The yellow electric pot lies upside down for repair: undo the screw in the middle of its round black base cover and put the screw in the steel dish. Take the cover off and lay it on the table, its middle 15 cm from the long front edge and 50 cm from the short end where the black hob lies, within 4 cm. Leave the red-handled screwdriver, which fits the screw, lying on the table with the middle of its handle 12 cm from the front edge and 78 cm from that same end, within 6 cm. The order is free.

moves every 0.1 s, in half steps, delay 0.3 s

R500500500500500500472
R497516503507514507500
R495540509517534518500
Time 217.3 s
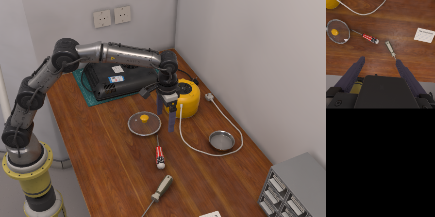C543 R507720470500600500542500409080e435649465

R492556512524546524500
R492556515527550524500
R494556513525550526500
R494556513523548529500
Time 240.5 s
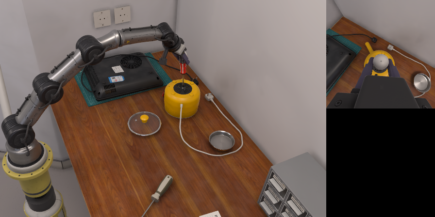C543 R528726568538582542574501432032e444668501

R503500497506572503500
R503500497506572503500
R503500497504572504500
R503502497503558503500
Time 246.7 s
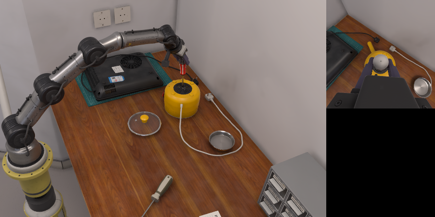C543 R528727568529582550587500450033e446670500

R499504499497478497500
R500498500
R500490500
R503486500500514500500
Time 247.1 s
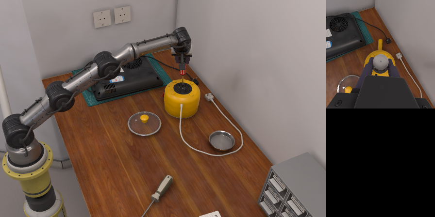C543 R527727568509583555599497489033e457684500

R503490503501538501500
R503494503503554503500
R503498503503564503500
R504498498504572504500
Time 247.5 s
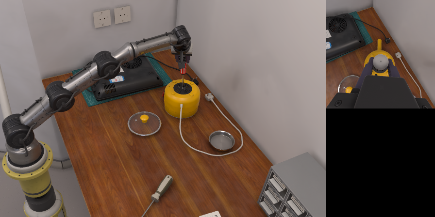C543 R527726568513583554598497482033e456683500

R504498498504576504500
R504498498504576504500
R504498498504574504500
R505496497506574503500
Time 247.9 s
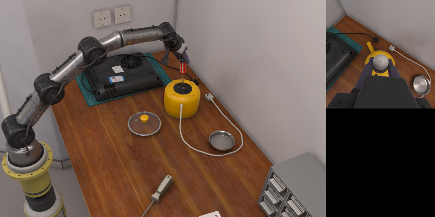C543 R528725568536582544577500436033e446670501

R505498497506576503500
R504502496504574504500
R504500496503568503500
R503500497503562503500
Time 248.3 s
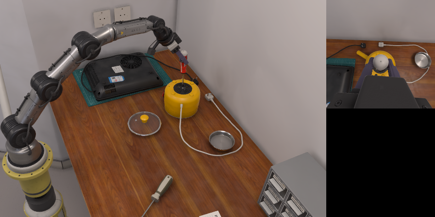C543 R529725568552582521532505405033e440669507

R500504497503538503500
R500508497
R501506499501502499500
R501508501
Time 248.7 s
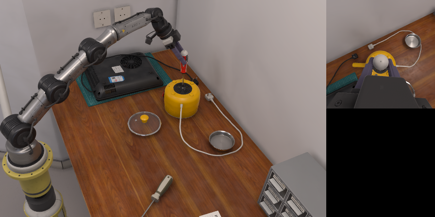C543 R530725567555584497484507402033e443682518

R500506503
R500506500
hold
hold
